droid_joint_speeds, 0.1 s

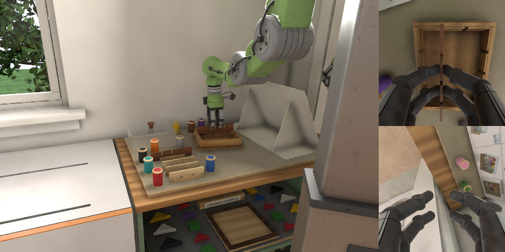R joints -9 36 39 21 159 99 54, 709 -52 250, 22 20 -96, -27 95 14, 24, tips 18 -20 147, 18 20 147, -18 20 147, -18 -20 147. L joints 31 5 42 42 151 107 140, 497 423 85, 5 -6 -100, -91 -42 -2, 0, tips 18 6 146, 18 -8 146, -18 -7 146, -18 7 145. Torso joints 829. Base. Camera -588 233 494, 90 26 -35, 28 -96 1

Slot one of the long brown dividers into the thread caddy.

[0.00, 0.00, 0.00, 0.00, 0.00, 0.00, 0.00, 0.81, 0.000, 0.000, 0.000, 0.000, 0.000, 0.000, 0.000, 0.000, 0.000, 0.000, 0.000, 0.000, -0.07, 0.03, -0.02, -0.01, -0.10, -0.04, 0.09, 1.00, 0.000, 0.000, 0.000, 0.000, 0.000, 0.000, 0.000, 0.000, 0.000, 0.000, 0.000, 0.000, 0.000, 0.000, 0.000, 0.00]
